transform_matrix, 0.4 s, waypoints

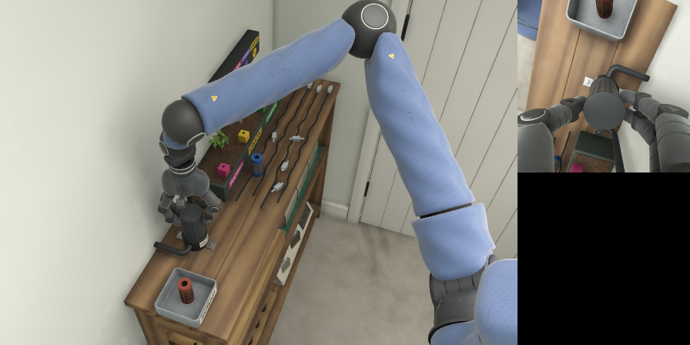R 703 -393 110, 0 0 -100, 99 14 0, 49, tips 0 -37 176, 15 34 178, -15 35 178. Base. Camera 361 301 1081, 16 -66 -73, -97 -23 -1
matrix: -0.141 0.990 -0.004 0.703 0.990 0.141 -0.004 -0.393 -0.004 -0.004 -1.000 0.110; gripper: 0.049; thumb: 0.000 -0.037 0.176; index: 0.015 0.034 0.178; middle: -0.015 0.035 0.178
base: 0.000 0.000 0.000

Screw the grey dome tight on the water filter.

matrix: -0.123 0.992 -0.005 0.704 0.992 0.123 -0.005 -0.395 -0.004 -0.005 -1.000 0.108; gripper: 0.062; thumb: 0.000 -0.045 0.176; index: 0.015 0.043 0.178; middle: -0.015 0.043 0.178
base: 0.000 0.001 0.000
